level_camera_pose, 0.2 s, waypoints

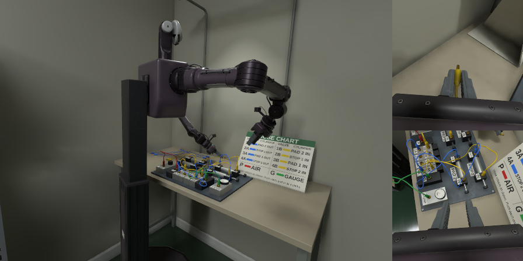R 290 214 985, -37 82 44, 76 0 65, 30. L 209 431 1446, 80 60 -2, 0 -3 -100, 12. Base. Camera 1339, 1 16 99, 100 -4 0
R573553496463582544576500565030 L552608612580560498500497400012 B500500500

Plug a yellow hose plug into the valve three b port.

L549595610575566493503486401000
